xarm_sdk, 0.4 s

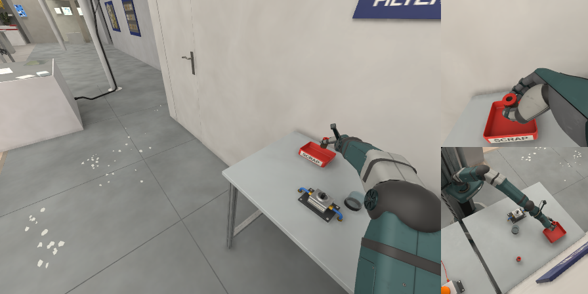R 868 98 141, 53 59 -61, 74 -67 0, 25, tips 15 26 124, 21 66 125, 4 67 125. Base. Camera 16 215 626, 69 39 -61, 49 -87 0
arm.set_servo_cartesian([868.1, 98.2, 140.7, -179.8, -52.3, 47.7])
arm.set_gripper_position(222)
arm.move_thumb(15.3, 26.3, 124.4)
arm.move_index(21.2, 65.8, 125.1)
arm.move_middle(4.0, 67.0, 124.6)
base.move(0.0, 0.0, 0.0)

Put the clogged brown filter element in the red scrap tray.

arm.set_servo_cartesian([922.3, 102.4, 96.7, -180.3, -52.2, 48.2])
arm.set_gripper_position(90)
arm.move_thumb(16.3, 36.1, 122.4)
arm.move_index(20.9, 58.9, 123.4)
arm.move_middle(4.1, 64.9, 123.9)
